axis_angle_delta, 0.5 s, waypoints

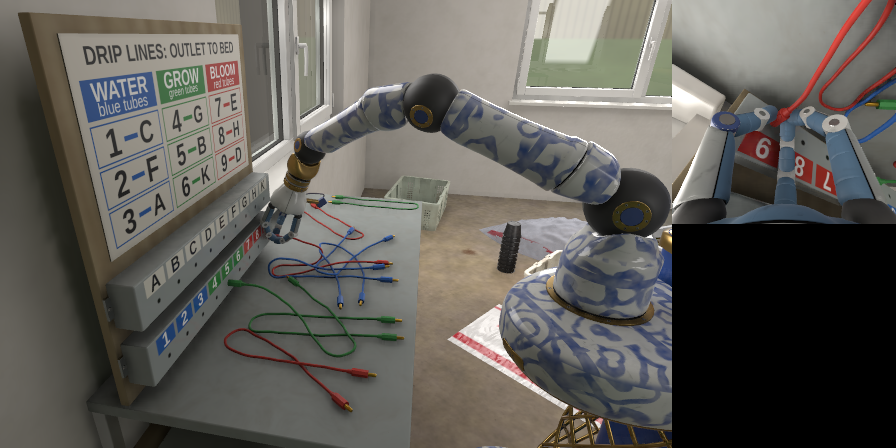R 586 -454 67, 36 -14 -92, 23 97 -6, 7, tips 0 -16 145, 8 7 143, -2 6 141. Base. Camera 608 530 529, -16 -90 -40, -98 18 0

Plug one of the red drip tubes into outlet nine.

position: 0.1 0.3 0.0; rotation: -0.14 -0.52 0.84 0.5; gripper: 0.0; thumb: 0.0 -0.1 0.0; index: 0.0 0.0 -0.1; middle: 0.0 0.1 0.0
base: 0.0 0.1 0.0
